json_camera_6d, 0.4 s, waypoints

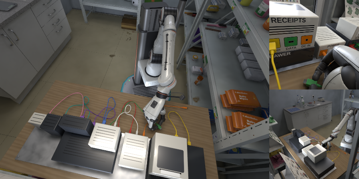R 143 228 815, 22 80 56, -78 49 -39, 1, tips 24 49 154, 26 81 157, 9 61 92, -14 58 83, -30 58 75. Base. Camera 810, 5 -57 -82
{"arm": {"position": [0.143, 0.228, 0.815], "rotation": [0.583, 0.359, -0.729, -0.783, 0.487, -0.386], "gripper": 0.001, "thumb": [0.024, 0.049, 0.154], "index": [0.026, 0.081, 0.157], "middle": [0.009, 0.061, 0.092], "ring": [-0.014, 0.058, 0.083], "little": [-0.030, 0.058, 0.075]}, "base": [0.000, 0.000, 0.000]}

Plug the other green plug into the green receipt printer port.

{"arm": {"position": [0.144, 0.226, 0.813], "rotation": [0.583, 0.360, -0.729, -0.783, 0.488, -0.385], "gripper": 0.000, "thumb": [0.028, 0.076, 0.140], "index": [0.031, 0.056, 0.141], "middle": [0.009, 0.064, 0.089], "ring": [-0.014, 0.061, 0.079], "little": [-0.030, 0.059, 0.073]}, "base": [0.000, 0.000, 0.000]}
